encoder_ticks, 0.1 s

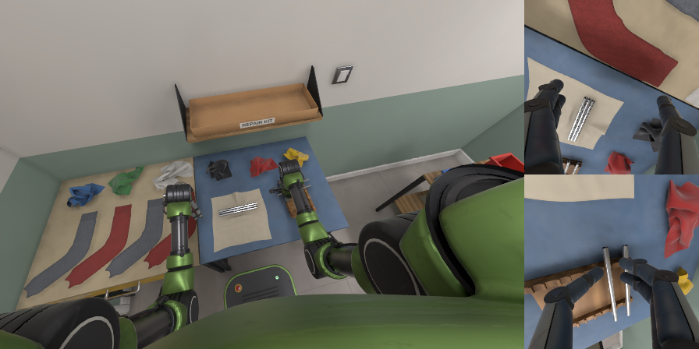R joints 0 3 90 -1 -111 -2, 500 -220 855, 37 1 -93, 93 3 37, 22, tips 0 -20 146, 12 19 147, -12 19 146. L joints -4 -3 105 -17 -65 -154, 510 221 913, 0 0 -100, 94 35 0, 126, tips 0 75 145, 12 -74 147, -12 -74 147. Torso joints 739. Base. Camera 100 -16 1730, 51 -12 -85, -23 -97 0
2048,2083,3073,2039,781,2022,22,0,-20,146,12,19,147,-12,19,146,2006,2015,3238,1859,1309,298,126,0,75,145,12,-74,147,-12,-74,147,739,0,0,2048

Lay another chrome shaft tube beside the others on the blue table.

2129,2108,3025,2000,800,1930,22,0,-20,146,12,20,147,-12,19,146,2005,2015,3238,1859,1309,298,126,0,75,145,12,-74,147,-12,-74,147,739,0,0,2048
